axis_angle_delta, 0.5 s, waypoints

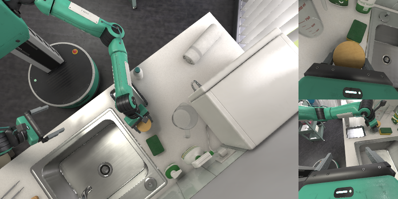R 567 17 266, 2 75 -66, 100 2 5, 110. L 817 300 66, 59 3 -81, 6 -100 1, 72. Camera 847 305 1162, -11 9 -99, 62 79 0

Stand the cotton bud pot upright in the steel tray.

right position: -0.1 0.0 0.0; rotation: 0.29 -0.88 0.39 0.1
left position: 0.0 0.0 2.5; rotation: 0.58 -0.81 0.10 0.2; gripper: 6.7
